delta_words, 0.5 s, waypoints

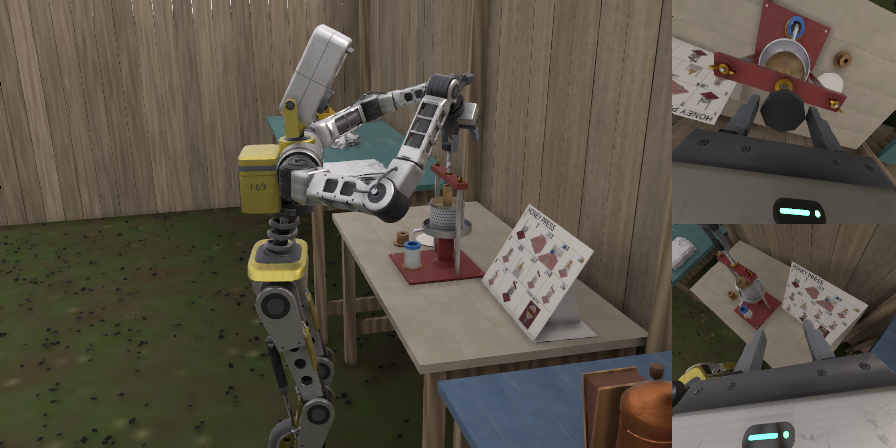R 316 362 1676, 37 66 65, 87 0 -50, 52. L 368 512 2196, 0 100 -1, -27 1 96, 66. Base. Camera 946, -1 33 94, 100 3 0

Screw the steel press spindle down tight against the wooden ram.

R right 0 L near 1 ccw 63
